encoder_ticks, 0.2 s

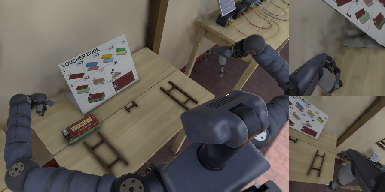R joints 108 85 -68 126 -89 94 -139, 400 -350 312, 0 0 -100, 100 0 0, 96, tips 15 -12 123, 21 106 124, 4 106 125, -13 107 122, -28 104 102. L joints 78 53 -83 62 97 -49 -20, 677 396 49, 0 1 -100, -91 41 0, 9, tips 17 -30 107, 18 -63 108, 6 -44 63, -10 -41 57, -22 -42 51. Torso joints 619. Base. Camera -34 313 928, 52 -37 -77, -47 -88 10
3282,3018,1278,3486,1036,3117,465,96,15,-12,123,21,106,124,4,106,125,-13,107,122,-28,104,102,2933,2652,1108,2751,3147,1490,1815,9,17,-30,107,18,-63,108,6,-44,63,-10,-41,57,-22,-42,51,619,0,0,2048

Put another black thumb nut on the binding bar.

3282,3018,1278,3487,1036,3118,466,96,15,-12,123,21,106,124,4,106,125,-13,107,122,-28,104,102,2940,2696,1123,2829,3158,1458,1792,0,17,-32,105,19,-56,106,6,-45,63,-11,-42,57,-21,-42,50,619,0,0,2048
